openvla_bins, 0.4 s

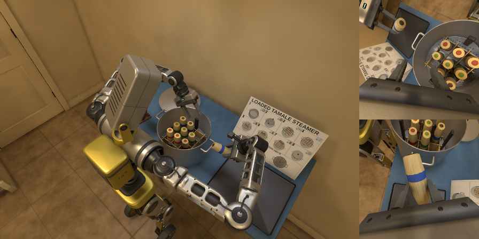R 227 154 1012, -40 26 88, 34 -85 41, 41. L 74 -25 1069, 45 81 38, -78 15 61, 60. Base. Camera 1109, -2 -64 -77

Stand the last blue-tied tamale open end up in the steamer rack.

93 85 134 122 125 184 86 130 123 105 137 184 133 138 128 128 128
